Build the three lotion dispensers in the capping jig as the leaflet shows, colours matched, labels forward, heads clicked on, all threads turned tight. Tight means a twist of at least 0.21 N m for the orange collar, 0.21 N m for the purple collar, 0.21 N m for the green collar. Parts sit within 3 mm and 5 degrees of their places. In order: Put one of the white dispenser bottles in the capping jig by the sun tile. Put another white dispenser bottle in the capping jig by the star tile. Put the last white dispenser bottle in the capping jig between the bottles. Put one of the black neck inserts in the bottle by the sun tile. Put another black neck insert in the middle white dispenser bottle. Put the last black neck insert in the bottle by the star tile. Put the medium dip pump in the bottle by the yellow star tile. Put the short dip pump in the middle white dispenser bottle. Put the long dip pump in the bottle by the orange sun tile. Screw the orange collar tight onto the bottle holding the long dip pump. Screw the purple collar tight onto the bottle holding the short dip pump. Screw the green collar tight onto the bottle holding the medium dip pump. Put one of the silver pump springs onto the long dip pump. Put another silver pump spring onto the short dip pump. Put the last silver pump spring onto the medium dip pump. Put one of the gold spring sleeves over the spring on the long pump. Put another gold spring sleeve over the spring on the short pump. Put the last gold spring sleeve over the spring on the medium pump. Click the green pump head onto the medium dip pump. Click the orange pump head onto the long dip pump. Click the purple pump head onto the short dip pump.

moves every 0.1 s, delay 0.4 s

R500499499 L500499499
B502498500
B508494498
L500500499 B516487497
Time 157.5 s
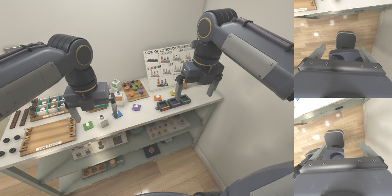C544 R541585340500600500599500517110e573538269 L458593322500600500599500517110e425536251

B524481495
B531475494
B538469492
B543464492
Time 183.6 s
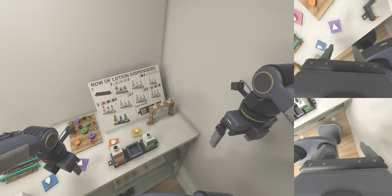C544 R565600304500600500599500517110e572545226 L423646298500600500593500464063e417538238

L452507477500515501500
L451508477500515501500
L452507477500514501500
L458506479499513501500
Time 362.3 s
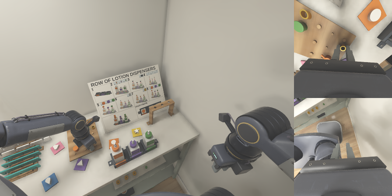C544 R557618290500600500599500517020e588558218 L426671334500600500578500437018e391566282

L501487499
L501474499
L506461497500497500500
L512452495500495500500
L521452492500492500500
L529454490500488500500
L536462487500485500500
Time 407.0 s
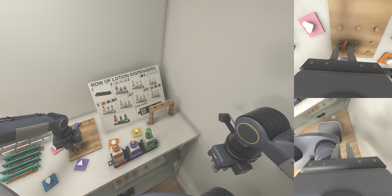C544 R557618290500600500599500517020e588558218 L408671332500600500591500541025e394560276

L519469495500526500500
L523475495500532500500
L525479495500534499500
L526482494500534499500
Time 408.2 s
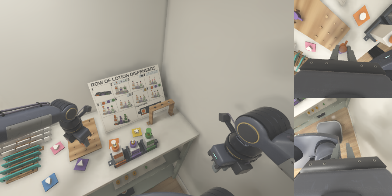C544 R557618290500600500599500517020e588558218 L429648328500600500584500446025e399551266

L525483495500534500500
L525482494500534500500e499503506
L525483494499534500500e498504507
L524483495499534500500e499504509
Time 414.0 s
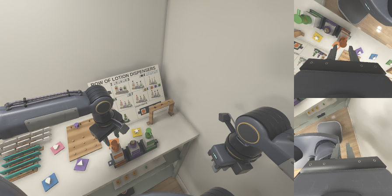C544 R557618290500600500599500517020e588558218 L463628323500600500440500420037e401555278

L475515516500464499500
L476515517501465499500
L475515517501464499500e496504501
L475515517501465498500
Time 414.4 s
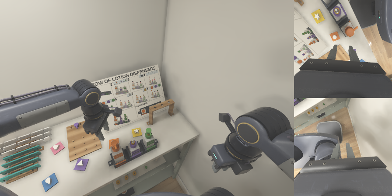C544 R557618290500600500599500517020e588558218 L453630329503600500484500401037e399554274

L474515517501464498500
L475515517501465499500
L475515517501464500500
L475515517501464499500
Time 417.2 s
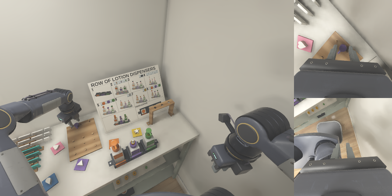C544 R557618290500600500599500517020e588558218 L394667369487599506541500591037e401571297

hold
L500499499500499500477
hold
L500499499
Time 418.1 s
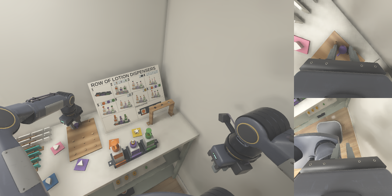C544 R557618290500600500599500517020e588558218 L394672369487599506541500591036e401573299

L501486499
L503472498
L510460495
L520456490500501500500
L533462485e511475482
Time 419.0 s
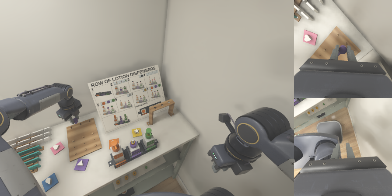C544 R557618290500600500599500517020e588558218 L398657367487599506541500591025e403565293

L551489477500501500500e515486491
L551489477
L551489476499501499500
L550489477499501499500
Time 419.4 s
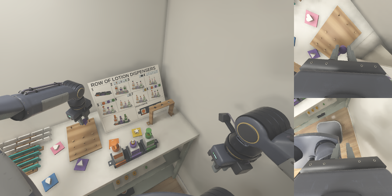C544 R557618290500600500599500517020e588558218 L419648358486599507542500591025e409556287

L550489477500501500500
L550489477500501500500
L549489477500501500500
L550489477
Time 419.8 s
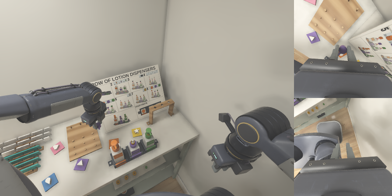C544 R557618290500600500599500517020e588558218 L440643349487599507543500590025e415550284

L549490478500501500500
L549494478
L546500479499502499500e519501510
L530510486e513504512
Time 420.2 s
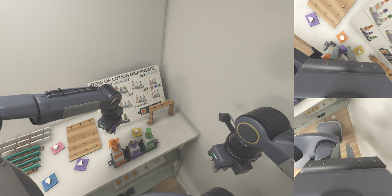C544 R557618290500600500599500517020e588558218 L461639340486599507545500589025e423546282

L514517493e508505512
L503513498
L500505499
hold
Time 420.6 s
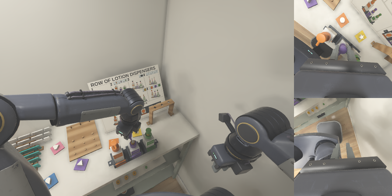C544 R557618290500600500599500517020e588558218 L478637332486599507546500589025e431545284

hold
hold
hold
L499501500
L499503501
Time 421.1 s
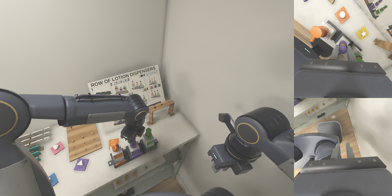C544 R557618290500600500599500517020e588558218 L482642330487599507547500588025e433547287

L499504501
L499504500
L499504499
L499504499
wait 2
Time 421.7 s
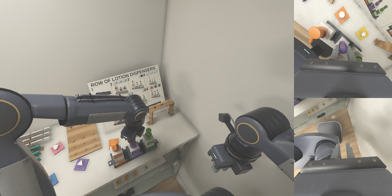C544 R557618290500600500599500517020e588558218 L482644331487599507547500588025e434547288

hold
L499505499
L499508499
L499510499
L499511499500499500500
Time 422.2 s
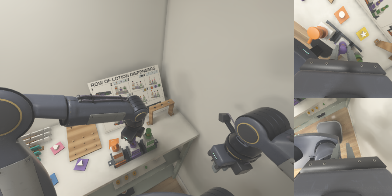C544 R557618290500600500599500517020e588558218 L482644331487599507547500588025e434547289

L499513499
L499514499
L499513499
L498514499
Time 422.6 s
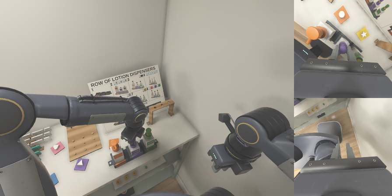C544 R557618290500600500599500517020e588558219 L482646331487599507547500589025e434548289

hold
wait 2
L498507499
L498501499
L498498499
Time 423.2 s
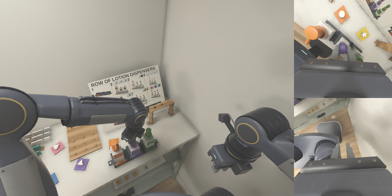C544 R557618291500600500599500517020e588558219 L482647332487599508546499589025e435548290

L499496499
hold
hold
hold
L499501500
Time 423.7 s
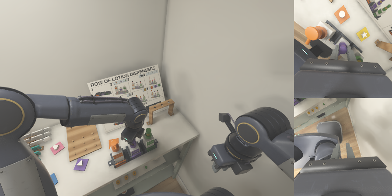C544 R557618290500600500599500517020e588558218 L482646331487599507546500589025e434547289

L499503500500500500512
hold
hold
hold
L500498499
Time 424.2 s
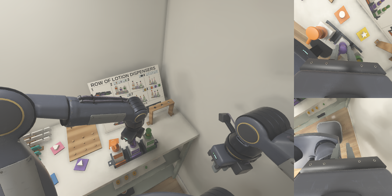C544 R557618290500600500599500517020e588558218 L482646331487599507546500589025e434547289

L499487499
L498473498
L493459496499500498500
L486451494498500496533e477489471
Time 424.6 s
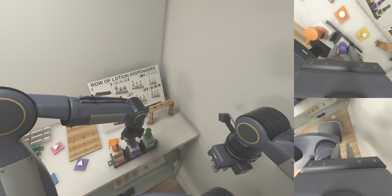C544 R557618290500600500599500517020e588558218 L482646331487599507546500589037e434548289

L477451491497500494500e472490466
L472455489496500492500
L475468489496500493500
L481479492497500495500
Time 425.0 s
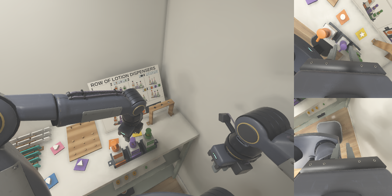C544 R557618290500600500599500517020e588558218 L480634330489599506546500589037e432545284

L490490496
L496497498
L499500499500500500500
hold
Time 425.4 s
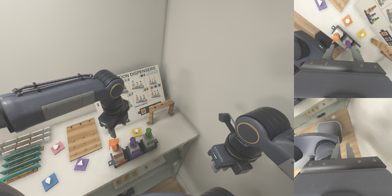C544 R557618290500600500599500517020e588558218 L471619327498600502546500589056e422541270

hold
hold
hold
hold
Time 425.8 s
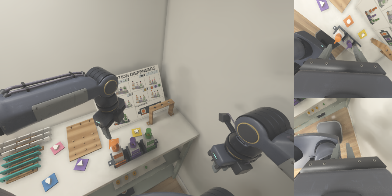C544 R557618290500600500599500517020e588558218 L468616326500600500546500589070e420540267

hold
hold
hold
hold
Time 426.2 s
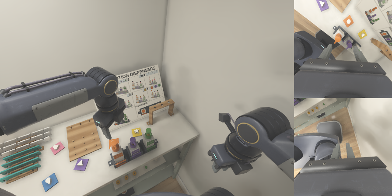C544 R557618290500600500599500517020e588558218 L468616326500600500546500589070e420540267

hold
hold
hold
hold
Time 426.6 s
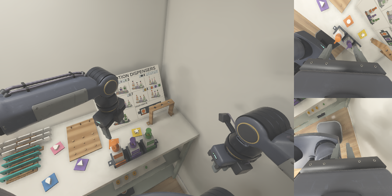C544 R557618290500600500599500517020e588558218 L468616326500600500546500589070e420540267

done
